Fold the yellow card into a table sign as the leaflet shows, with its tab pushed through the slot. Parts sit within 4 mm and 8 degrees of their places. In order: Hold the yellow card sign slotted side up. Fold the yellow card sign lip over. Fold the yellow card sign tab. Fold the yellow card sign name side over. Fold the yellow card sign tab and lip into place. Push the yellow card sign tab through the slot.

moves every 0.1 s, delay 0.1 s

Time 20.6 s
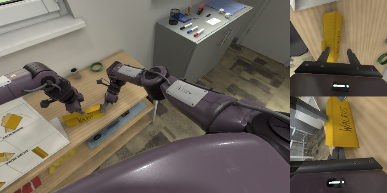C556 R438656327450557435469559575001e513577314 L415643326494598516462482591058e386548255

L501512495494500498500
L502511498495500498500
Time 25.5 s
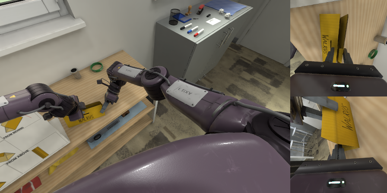C556 R438657327450557435469559575001e513577314 L416646325483590541465456583031e382548248

R502500498501500500500 L500499502499500500500
R502500498502500501500 L498497507496500499500
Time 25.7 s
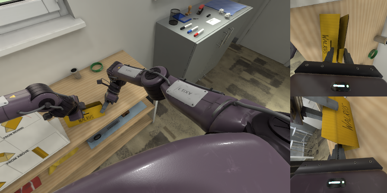C556 R438657327450557435469559575001e513577314 L415645326483590540465457583030e382548249

R502500498503500501500e506501504 L497494512493500497500
Re505500504 L496489514493500497500
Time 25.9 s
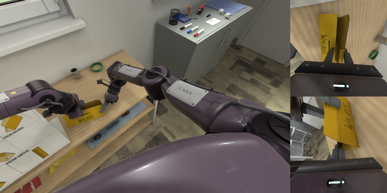C556 R438656327450558436469557576001e514577315 L414644329485592536464462585030e383547251

L496486512495500498500
L498488504
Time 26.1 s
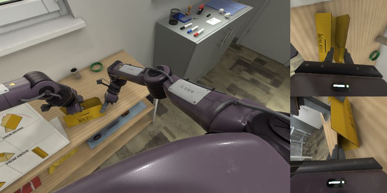C556 R438656326450558436468557576001e514577315 L413642331487594532464466587030e384545253

L503493494
L508498482
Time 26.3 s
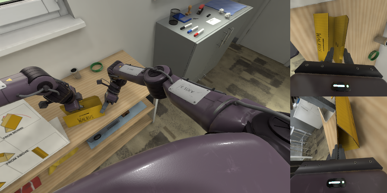C556 R438656327450558436468557576001e515577315 L413640331487594531464466587030e384545253

L512501473
L513506470
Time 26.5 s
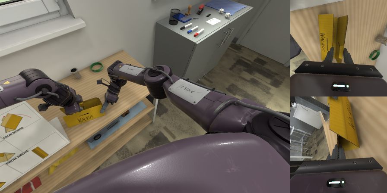C556 R438656327450558436468557576001e515577315 L415640327487594532464466587030e383545251

L512510472e496504493
L509513478e498503498
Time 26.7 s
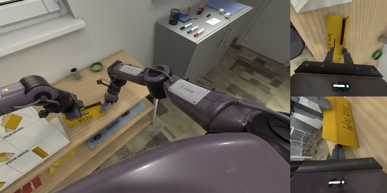C556 R438656327450558436468557576001e515577315 L418642320487594532464466587030e382546248

L507512485e499505499
L505513490
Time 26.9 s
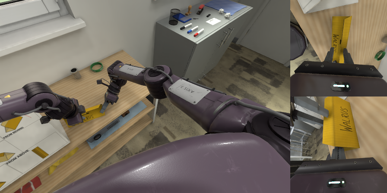C556 R438656327450558436468557576001e515577315 L419644316487594532463466586031e381546247

L504512493
L502509496
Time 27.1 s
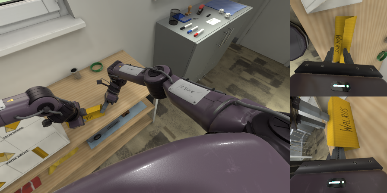C556 R438656327450558436468557576001e515577315 L420647315487594532464466587031e381548247

L501507499
L501507499
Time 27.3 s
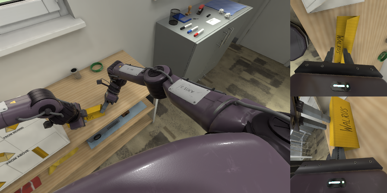C556 R438656327450558436468557576001e514577315 L420649314487594532464465586031e381549247

L501506500
L501505501
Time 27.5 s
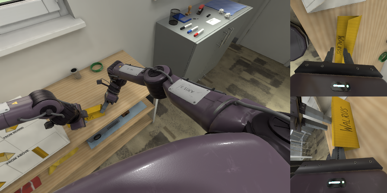C556 R438656327450558436468557576001e514577315 L420650314487594532464466587031e381550247

L500504501
L500504502
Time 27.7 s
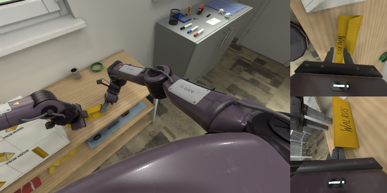C556 R438656327450558436468557576001e514577315 L420651314487594532464466587030e381550247

R502501498501501500500 L499503503
R503501497503501501500 L499502503
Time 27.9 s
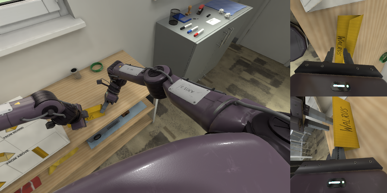C556 R438656327450558436468556576001e514577315 L420652315487594532464466587030e381550248

R503500497505500502500e517505508 L499502503
R503500497505500502500 L499502503
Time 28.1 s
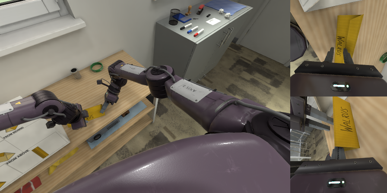C556 R438656327449559438468554578001e516577316 L420652315487594532464466587030e381550248

R503500498504500501500 L500501503
L499502503
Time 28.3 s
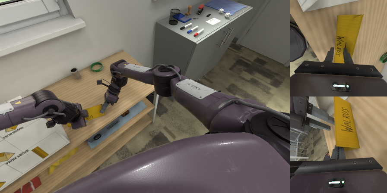C556 R438656327447560440468551580001e521578318 L420652316487594532464466587030e381550248

L499502502
R502500497
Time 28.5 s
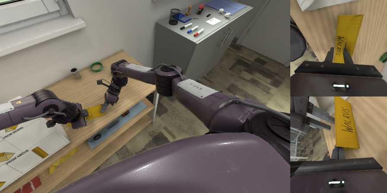C556 R438656327447561440468551580001e522579319 L420652316487594532464466587030e381551248

hold
hold
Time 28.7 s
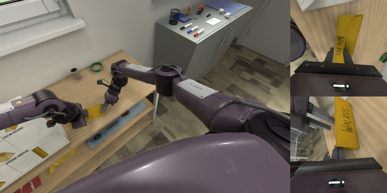C556 R438656327447560440468551580001e523579319 L420652316487594532464466587030e382551248

L502497494
R502500497501499500511 L505492486
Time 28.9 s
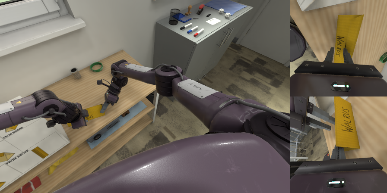C556 R438656327447560440468551580001e523579319 L420652316487594532464466587030e382551248

L506486484
R501499498501499499500 L505483485
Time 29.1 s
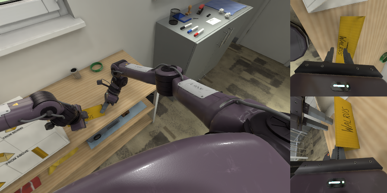C556 R439656326447560440467551580001e523579319 L421650312487594531464466587030e381550246

L502482488e497490493
R503497499 L500480490e497488494
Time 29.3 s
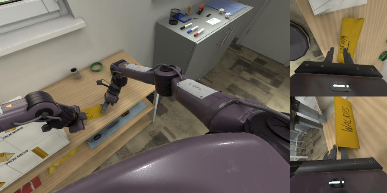C556 R438656326449561440467551580012e521578318 L422645309487594532464466587030e380547243

R514497503 L500479491
R524496507501499501500e524498510 L500479492
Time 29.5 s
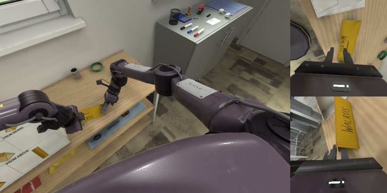C556 R441656327449561440467550580012e524578320 L421641307487594532464466587030e379545241

R528491506504500502500e541502515 L499479493
R526485502507500503500e551505512 L499479493
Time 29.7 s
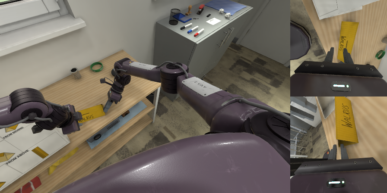C556 R446654329448562442466548581012e534579323 L421637305487594532464466587030e378543238

R521479498509500504500 L498479492
R516476494511500505524 L498481493
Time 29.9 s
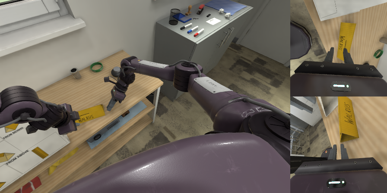C556 R451650329446565446465541584012e546580324 L420632304487594532464466587030e377541236

R514474493512500505500 L499488496
R513476493511499505500 L500496498
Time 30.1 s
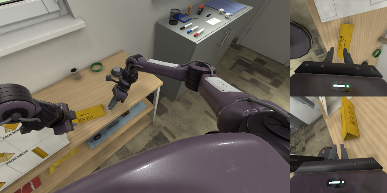C556 R453646328444567451464534587012e552581325 L420629303487594532464466587030e377541235

R507484496
R503495498502500501500
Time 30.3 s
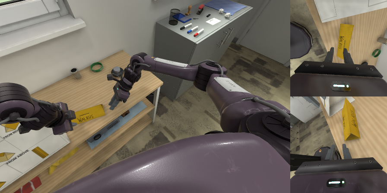C556 R455641327442569456463526589032e560580325 L419629303487594532464466587030e376540235

R500499499
hold
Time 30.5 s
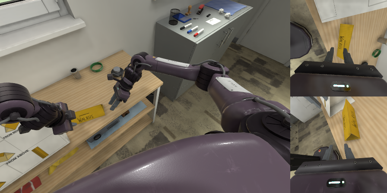C556 R455641327442569456463525589036e562580324 L419629303487594531464466587030e377540234

hold
hold
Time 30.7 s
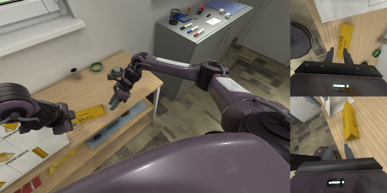C556 R455641327442569456463525589036e562580324 L420629303487594531464466587030e377540234

hold
hold
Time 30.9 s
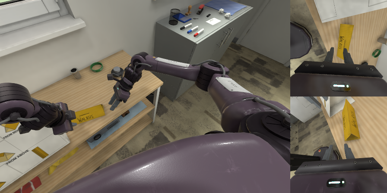C556 R455641327442569456463525589036e562580324 L419629303487594531464466587030e377540234

R501500499
hold
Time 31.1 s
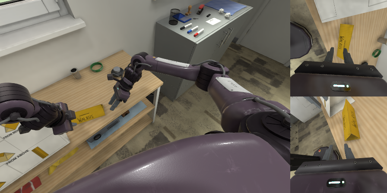C556 R455641327442569456463525589036e562580324 L419629303487594531464466587030e377540234

R502500499
